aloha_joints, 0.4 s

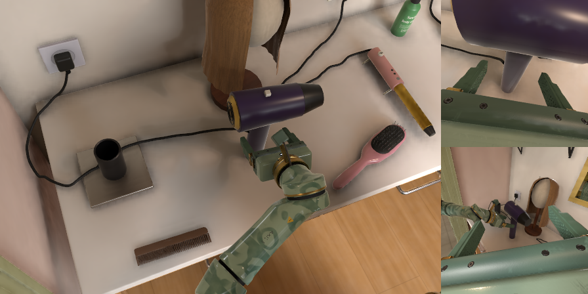R joints 54 33 -33 138 -131 58 -21, 400 -1 1235, 35 94 -7, 89 -31 33, 110. L joints 18 55 -26 131 28 -87 -92, 510 336 985, 85 20 -49, 23 -97 -1, 88. Torso joints 337. Camera 21 506 1829, 48 -7 -87, -6 -100 5
[0.313, 0.959, -0.453, 2.284, 0.485, -1.517, -1.602, 0.80, 0.947, 0.585, -0.578, 2.410, -2.280, 1.017, -0.367, 1.00, 0.337]

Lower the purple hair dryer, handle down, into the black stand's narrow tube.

[0.391, 0.912, -0.510, 2.119, 0.430, -1.386, -1.673, 0.80, 0.947, 0.585, -0.578, 2.410, -2.279, 1.016, -0.368, 1.00, 0.337]
